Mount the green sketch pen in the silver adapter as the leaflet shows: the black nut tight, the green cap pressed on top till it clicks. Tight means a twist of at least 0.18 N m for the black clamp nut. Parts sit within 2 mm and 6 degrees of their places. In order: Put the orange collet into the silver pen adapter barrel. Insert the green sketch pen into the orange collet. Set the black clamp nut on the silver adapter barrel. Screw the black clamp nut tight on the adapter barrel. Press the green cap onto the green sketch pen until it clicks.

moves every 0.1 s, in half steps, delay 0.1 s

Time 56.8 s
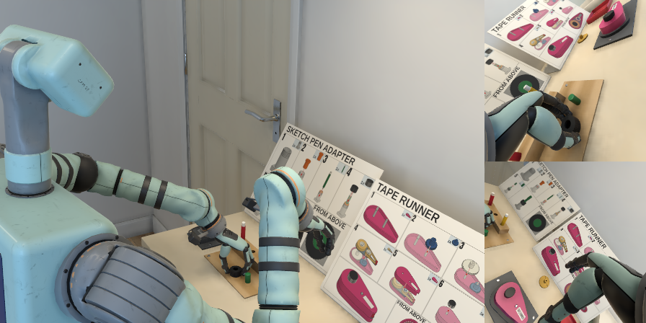C523 R533660507500600500575500566080t513490603i518589604m503590605e510671442 L497712577500600500400500501026t512481605i520443606m505442605e405643571

Lt503476491i498512496m499511495
L500496498t502477493i498512497m500512496
Lt501485497i499509498m500508498
Lt501487497i499508498
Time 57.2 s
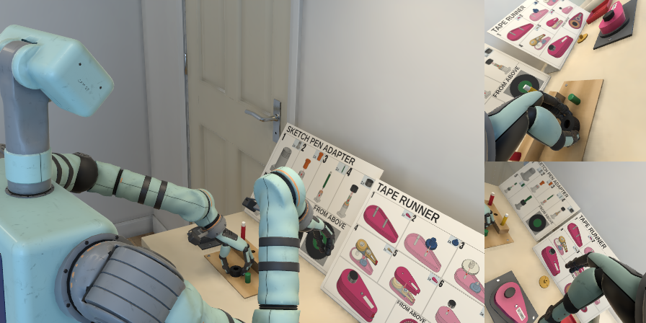C523 R533660507500600500575500566080t513490603i518589604m503590605e510671442 L497712577500600500400500501022t513478604i520444605m505443605e405643571

L500494498t501490497i499506498m500505498
L500482498t501492498i499504499m500504499
L497466503t501494498i500503499m500503499
L487458522t501492498
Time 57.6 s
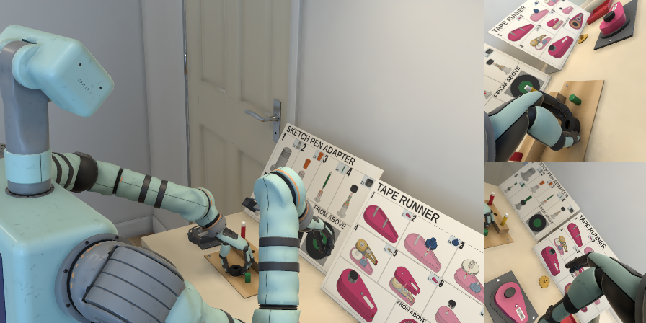C523 R533660507500600500575500566080t513490603i518589604m503590605e510671442 L497711577500600500400500501024t513480604i520444605m505443605e405643572

L476454545t501490498i500504499m500504498
L464450564t501487497i499506499m500506498
L459446577t501486497i499507499
L456446584i499507498m500507498
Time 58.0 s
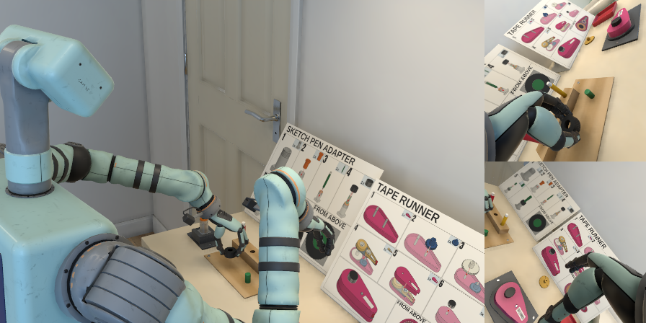C523 R533660507500600500575500566080t513490603i518589604m503590605e510671442 L492701586500600500400500501024t513480604i520444605m505443605e400637575

L456446584t501486497
L458446582
L458446582t501485496
L459448577
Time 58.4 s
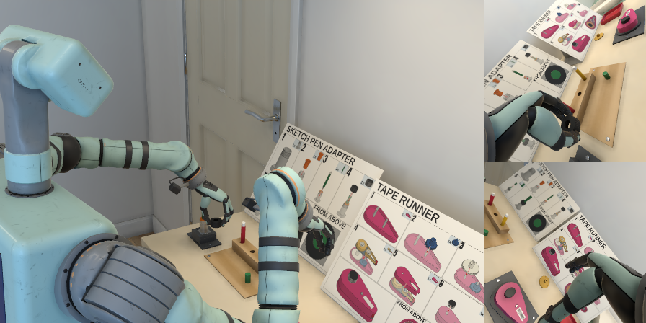C523 R533660507500600500575500566080t513490603i518589604m503590605e510671442 L483690605500600500400500502023t513479604i521444605m506443605e395632577

L463456570t501486497
L475478549
L486496526t501488497i499506499m499506498
L494500510i499505499
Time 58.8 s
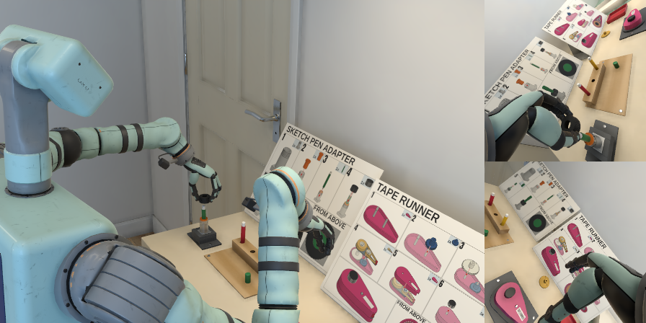C523 R533660507500600500575500566080t513490603i518589604m503590605e510671442 L475682620501600500400501502023t512479604i521444605m506443605e396630577

L498498500t501491498i499504499m499505498
Lt501493499i499503499m500504499
hold
Lm500503499
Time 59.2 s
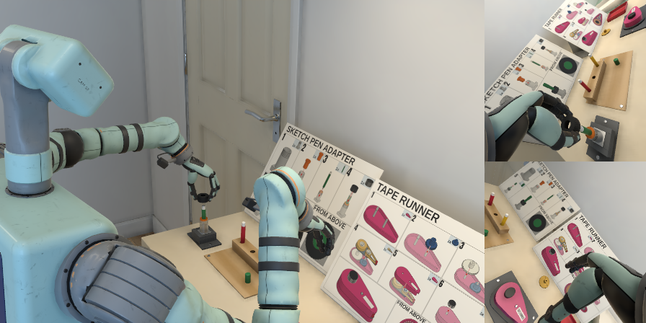C523 R533660507500600500575500566080t513490603i518589604m503590605e510671442 L474683622500600500400500501024t513480604i520444605m505443605e397630577

hold
hold
L499508494508500490500e484506502
L498518492514500480500
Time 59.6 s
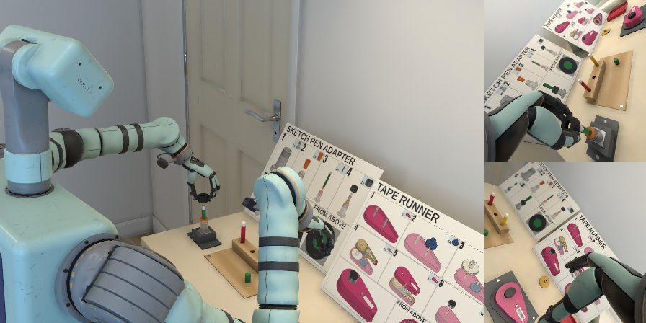C523 R533660507500600500575500566080t513490603i518589604m503590605e510671442 L475683622501600501400501502024t513480605i520443605m505443605e397630577

L494522493517500477500
L494520493516500480500
L497516495509500488500t501491498i499504499m500504498
L501514496t501493498
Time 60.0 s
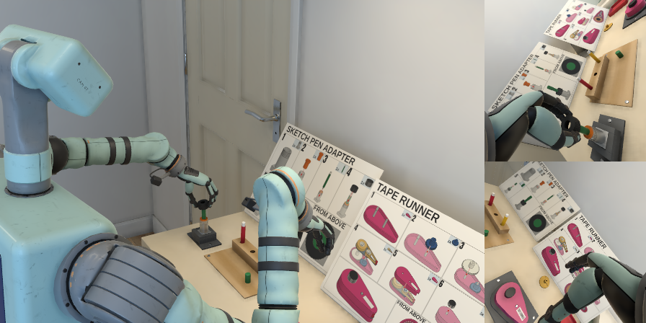C523 R532660507500600500575500566080t513490603i518589604m503590605e510670442 L474688622516598512401516502024t513480605i520443605m505443605e388634576

L501510496m500504499
L499508496t500491498
L499506496t501488497i500505499m500505499
L499504496t501487497i500506499m500506498
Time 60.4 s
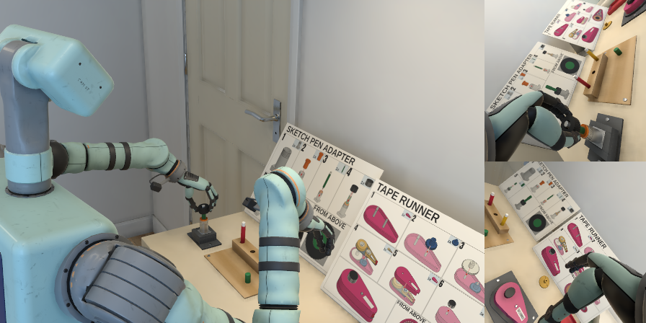C523 R533660507500600500575500566080t513490603i518589604m503590605e510670442 L475691622517598513401516503024t513480604i520444605m505443605e387637576

L501502498
L504500499
L504498499497500505500t501489497
L502500500493500514500t500490498
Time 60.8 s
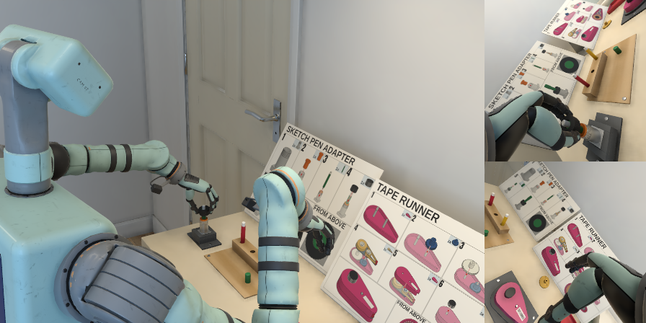C523 R533660507500600500575500566080t513490603i518589604m503590605e510670442 L475693622516598512401516502023t513479604i521444605m505443605e388638575

L502502500487500522500i499505499
L503500497484500526500
L501496498490500519500t501488497
Lt501487497i499506498
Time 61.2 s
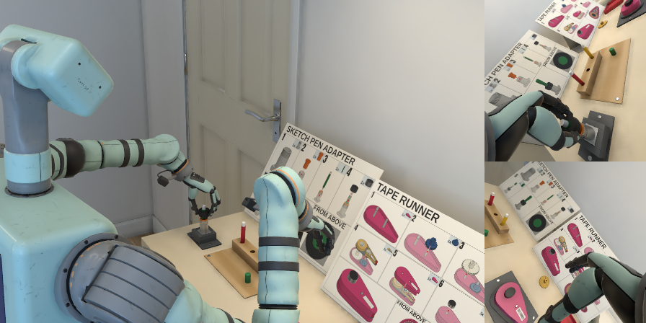C523 R533660507500600500575500566080t513490603i518589604m503590605e510670442 L475694622501600502400501502023t512480604i520444605m505443605e398636575

Lt501491498i499504499m500504499
L497496497500498500500
hold
hold
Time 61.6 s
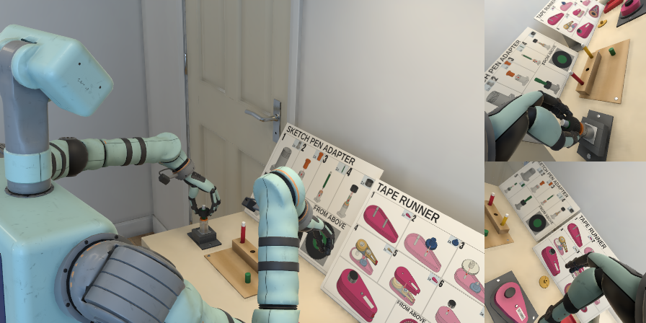C523 R532660507500600500575500566080t513490603i518589604m503590605e510670442 L475694622499600502400499501024t512480604i520444605m505443605e399635575

L501504494
L499512494
L499514494
L499510494
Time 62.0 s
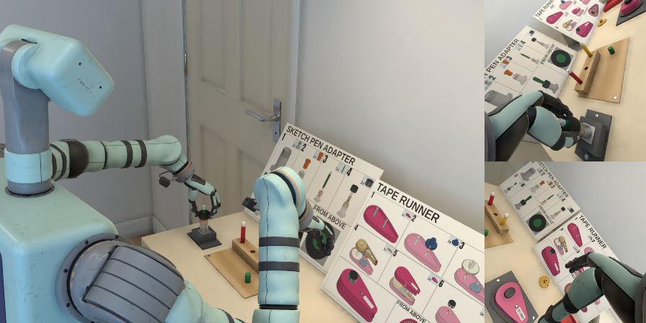C523 R533660507500600500575500566080t513490603i518589604m503590605e510670442 L475696622499600502400499501024t512480604i520444605m505443605e400636575

L499506496
L499504496
L499502496
hold
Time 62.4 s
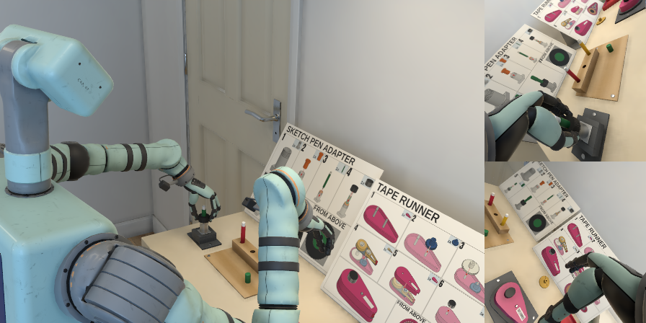C523 R533660507500600500575500566080t513490603i518589604m503590605e510670442 L475698621499600502400499501024t512480604i520444605m505443605e400637575

hold
L499498496500510500500t502488498i499506499m500506498
L499498496500520500500t502488497
L500498498500524500500
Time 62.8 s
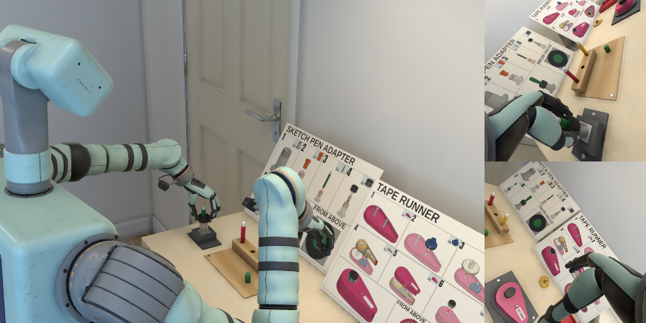C523 R533660507500600500575500566080t513490603i518589604m503590605e510670442 L475698622500600502400500506023t513480604i520444606m505443605e401638574

L500500498500522500500t500491498i499505499m500504499
L499498496498514500500t499497500i500502500m500501500
Lt499500500i500499500m500499500
L498498499498500500500t499501500i500499500m500498500
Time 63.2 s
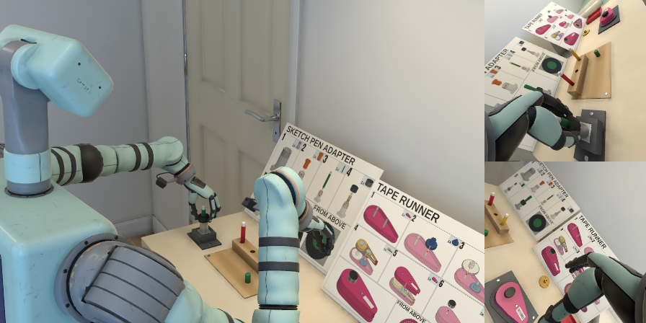C523 R533660507500600500575500566080t513490603i518589604m503590605e510670442 L475698622500600501402500519025t514481605i520444606m505443605e409638572

L498496499498496500500t499501500i500498500m500497500
L498494499500476500500t500502500i500497500m500497500
L497494497502452501500t500505500i500493500m500495500
L497494495502428500500t500507500i500492500m500493500e425476524
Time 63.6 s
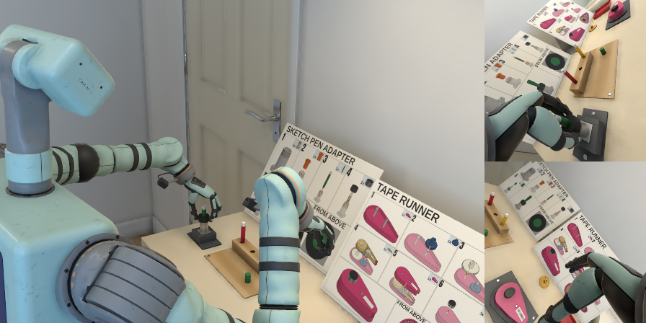C523 R533661507500600500575500566080t513490603i518589604m503590605e510670442 L475698622499600500400499506030t513483605i520441606m505440605e406638573

L499496494500412500500t500504500i500494499m500495500
L498496492500410498500
L501496494501414498500
L503496495500412498500
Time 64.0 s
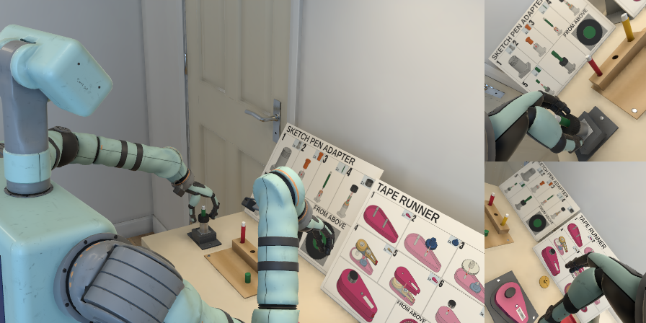C523 R532660507500600500575500566080t513490603i518589604m503590605e510670442 L474698622499600500416499446041t513487605i520434605m505434605e394629577

L503496497501406498500
L500494500502400500500
L500494500502396500500
L500494498502396501500
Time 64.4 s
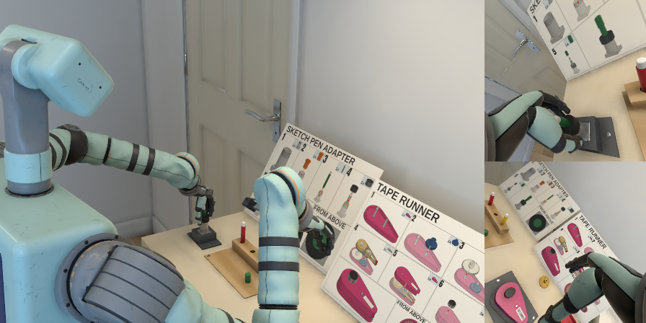C523 R533660507500600500575500566080t513490603i518589604m503590605e510670442 L475698622501600499472499404041t513487605i520433605m505434605e399628577

L501494498502398501500
L501496496500408502500
L501496494500426502500
L497498495500452502500t500498500i500501500m500501500
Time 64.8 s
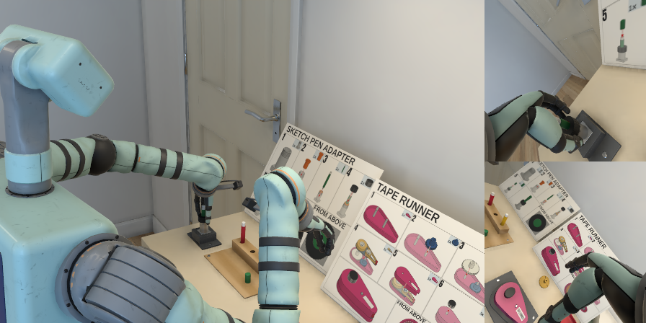C523 R533660507500600500575500566080t513490603i518589604m503590605e510670442 L475698622501600500542500409041t513487605i520433605m505434605e416632572

L497496495500478502500t500491499i500503500m500503499
Lt499497500i500502500m500502500
Lt500496499i500502500m500502500
Lt500489498i499506500m500506499
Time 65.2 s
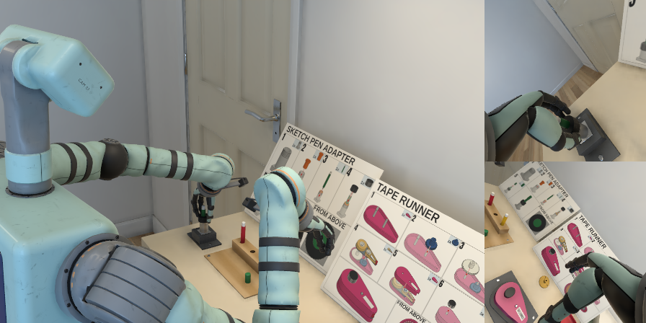C523 R533660507500600500575500566080t513490603i518589604m503590605e510671442 L475698622500600501555500417034t513482604i520435605m505436605e424633568

Lt500502500i500502500m500501500
hold
Lt500507501
hold
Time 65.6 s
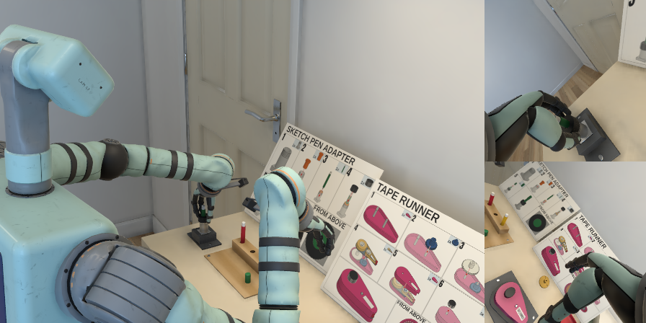C523 R533660507500600500575500566080t513490603i518589604m503590605e510671442 L475698622500600501555500417032t513482604i520438605m505438605e424633568

Lt500501500
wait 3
L497496497
L495496497
hold
L497496497
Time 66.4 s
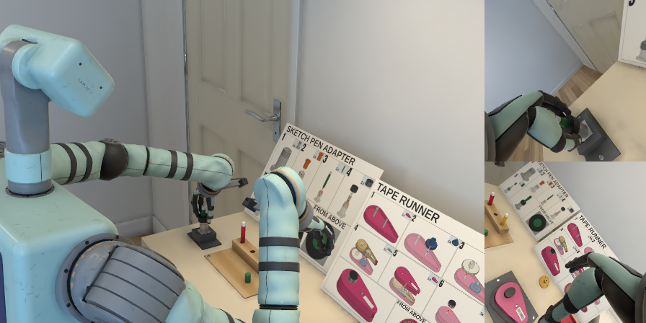C523 R533660507500600500575500566080t513490603i518589604m503590605e510671442 L475698622500600500555500417034t513484604i520438605m505438605e423633568

hold
Lt500497500i500502500m500502500
Lt500495500i500504500m500504500
Li500504500m500504500
Lt500496500i500504500m500504500
Lt500496500i500501500m500502500
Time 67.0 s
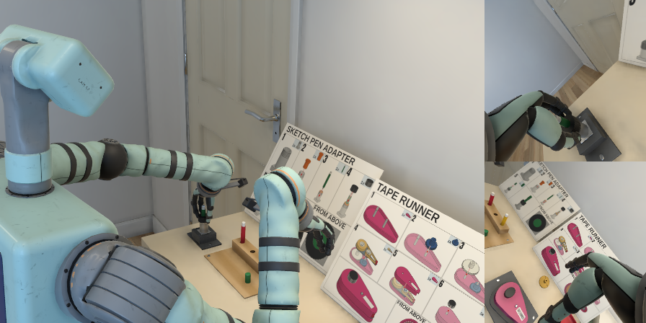C523 R533660507500600500575500566080t513490603i518589604m503590605e510671442 L475698622500600500555500417027t513480604i520441605m505441605e423633568

Lt501486497i499506499m500506498
Lt502478492i499510497m500510496
Lt502480493
Lt501481493i499511497m499511496
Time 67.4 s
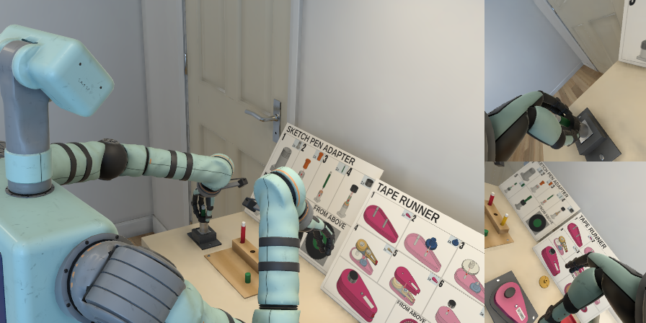C523 R533660507500600500575500566080t513490603i518589604m503590605e510671442 L475698622500600500555500417022t513477604i520442605m505442605e423633568

Lt501482495
Lt501483495i498510498m500510497
Lt501484495i498509498
Lt501485496i499507499m500507498
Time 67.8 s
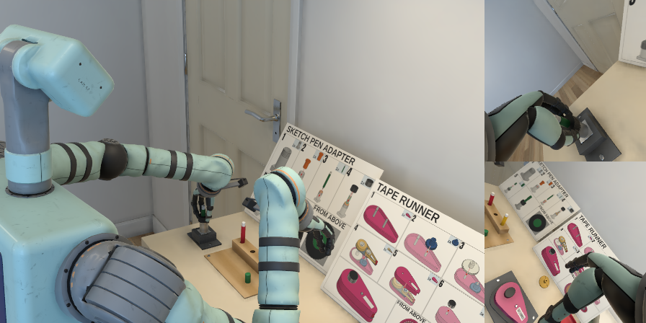C523 R533660507500600500575500566080t513490603i518589604m503590605e510671442 L475698622500600500555500417022t513478604i520443605m505443605e423633568

L499496496500504500500t501488497i499506499m500506498
L497498497500522500500t500489497i499505498e482492512
L497498497500544500500t500490498i499505499
L497498497498570500500t500491498i499504499m500505499
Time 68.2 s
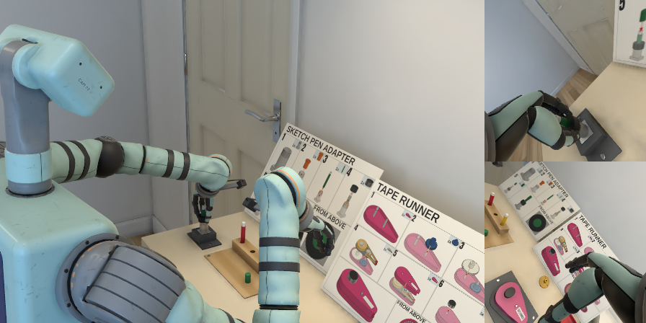C523 R533660507500600500575500566080t513490603i518589604m503590605e510670442 L475698622500600501545501411023t513478604i520443605m505442605e421632569

L495500497498588500500t500488497i499506499m500506498
L497500497500596498500t500486496i499507498m500507498
L497500497500598498500
L497500497498598500500t500485496e444486513
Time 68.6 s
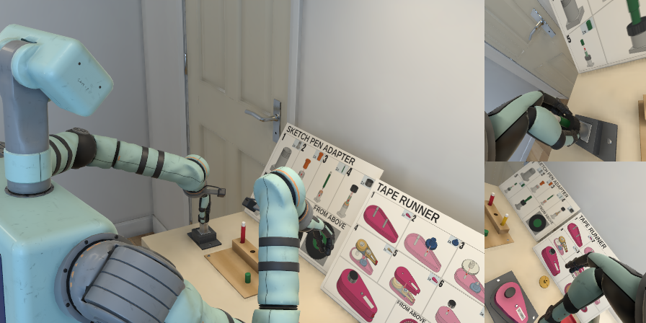C523 R533660507500600500575500566080t513490603i518589604m503590605e510670442 L474698622500600501481501402023t514478604i520443605m505443605e404630576

L497500497498596500500t500485496i499508498m500508497
L495500497498592499500t500484495i499509498m500509497
L495500497498586499500
L498500499500582500500
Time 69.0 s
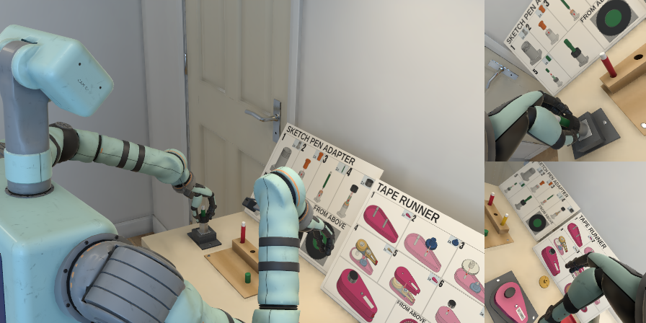C523 R533660507500600500575500566080t513490603i518589604m503590605e510671442 L474698621499600500422499438022t513477604i520442605m505442605e394627578

L498498500500582500500e517556486
L498498499498580499500
L498500499498568499500
L499500496500550498500t500491498i499505499m500506499
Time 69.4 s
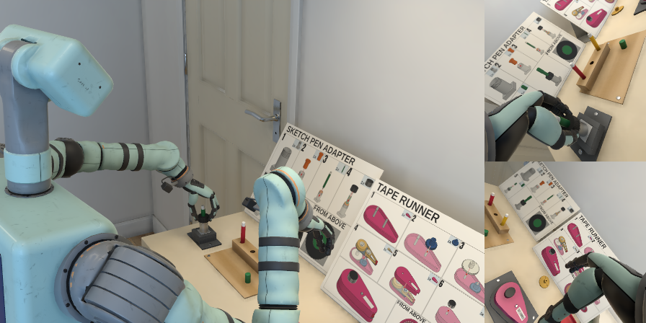C523 R533660507500600500575500566080t513490603i518589604m503590605e510670442 L474698622500600500400500492022t513477604i520443605m505442605e397636576

L499498494500526500500t500498500i500501500m500501500
Lt500501500i500499500m500499500
L497496497t500501500i500498500m500498500
L497496497500490500500t500502500i500498500m500498500
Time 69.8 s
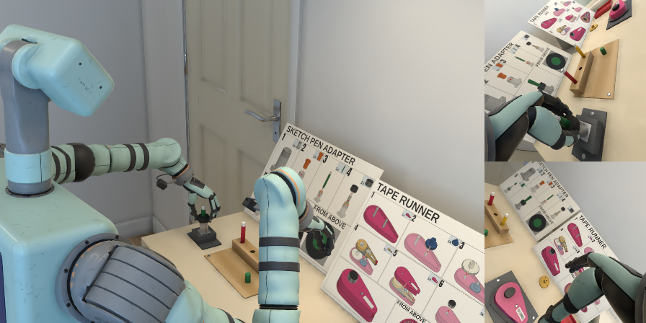C523 R533660507500600500575500566080t513490603i518589604m503590605e510670442 L474698622500600500400500510025t513479604i520441605m505441605e404638574

L500496498500470500500t500502500i500498500m500498500
L499496496500448502500t500507500i500493500m500493500
L499494496500428502500m500494500
L499494496500418498500t499506500i500496500m500496500
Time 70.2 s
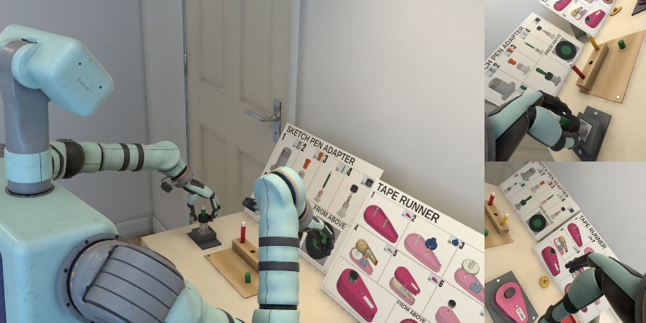C523 R533660507500600500575500566080t513490603i518589604m503590605e510670442 L474699622498600500402499480034t513483604i521436605m505436606e397636575

L501496494500418498500
L503496493500418498500
L501494498502412500500e518504498
L501494498502406500500
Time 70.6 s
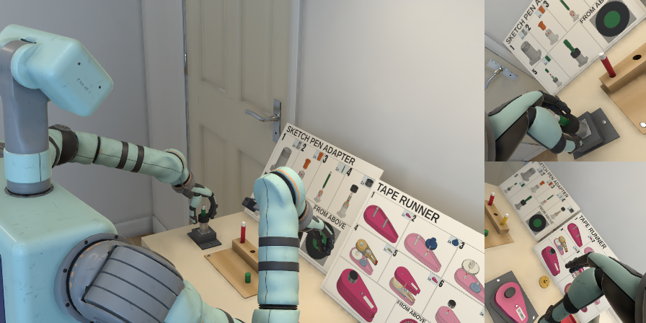C523 R533660507500600500575500566080t513490603i518589604m503590605e510670442 L474699621500600499432499427041t513487604i521434605m505434606e393628578

L502496500502402500500
L502494500502400500500
L500494498502400501500
L500496498501400504500e599512465
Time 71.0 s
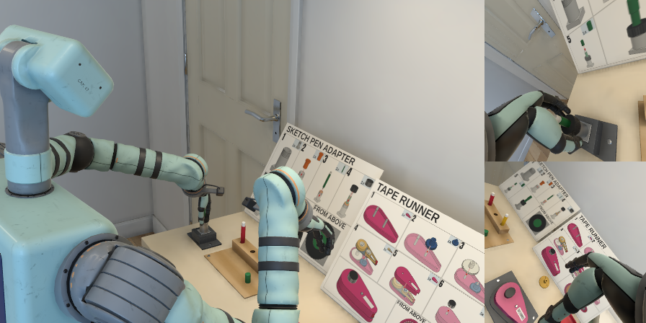C523 R533660507500600500575500566080t513490603i518589604m503590605e510671442 L474698622501600500499500400041t513487604i521434605m505434606e403632576

L501496496500412502500
L501494496500430502500t500499500i499501500m500501500
L497496495500456502500t500498500
L496498493500480502500t501490499i499505499m500505499
